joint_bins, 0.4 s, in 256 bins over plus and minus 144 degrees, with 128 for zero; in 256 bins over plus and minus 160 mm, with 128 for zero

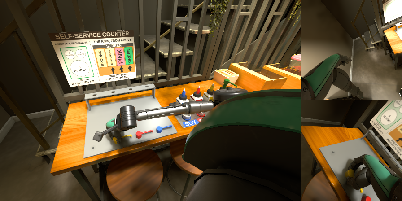R joints 41 65 -62 122 31 -66 63, 439 -217 33, 0 0 -100, 100 -2 0, 20, tips 15 30 124, 24 65 125, 6 65 125, -10 40 62, -21 39 56. L joints 23 118 24 99 118 -92 19, 326 375 537, 0 0 -100, -100 0 0, 96, tips 15 12 123, 21 -106 124, 4 -106 125, -13 -107 122, -28 -104 102. Torso joints 399. Base. Head -45 36. Camera 67 -62 524, 57 -57 -59, -71 -71 1

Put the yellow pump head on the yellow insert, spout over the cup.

128 135 131 133 131 126 132 13 128 128 129 128 127 127 128 128 128 128 128 126 128 128 126 128 128 128 128 128 128 128 255 128 128 128 128 128 128 128 128 128 128 128 128 128 128 128 128 128 128 128 128 128
